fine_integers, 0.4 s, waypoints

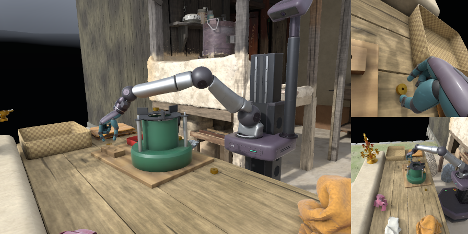R 649 -384 40, 0 0 -100, 86 -51 0, 20, tips 15 23 124, 15 72 125, 7 44 74, -10 40 66, -21 39 60. Base. Camera 1136 675 347, -64 -74 -19, -75 66 -4
64851,-38394,4048,27255,15591,-13,2009,1492,2260,12414,1515,7164,12537,663,4375,7411,-992,4027,6564,-2138,3869,5954,0,0,0

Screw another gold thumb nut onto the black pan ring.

64927,-38282,1883,27255,15581,-14,2026,1509,2264,12417,1507,7136,12536,658,4396,7362,-1001,3992,6502,-2115,3871,5963,-4,-2,2
